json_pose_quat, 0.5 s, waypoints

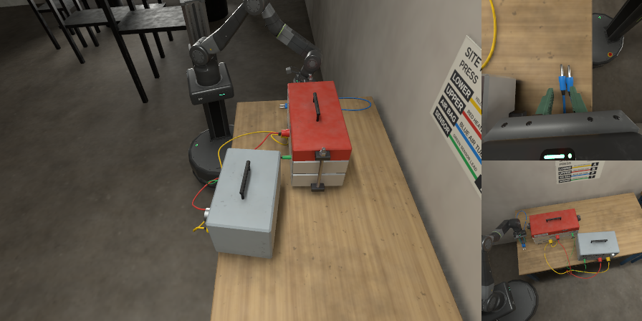R 441 398 902, -6 -39 -92, -99 16 0, 32. Base. Camera 1609 -8 1800, -68 5 -73, 19 98 -10
{"arm": {"position": [0.441, 0.398, 0.902], "rotation": [0.154, 0.636, -0.745, 0.130], "gripper": 0.032}, "base": [0.000, 0.000, 0.000]}

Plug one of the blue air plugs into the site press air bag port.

{"arm": {"position": [0.450, 0.425, 0.876], "rotation": [0.151, 0.633, -0.748, 0.126], "gripper": 0.023}}
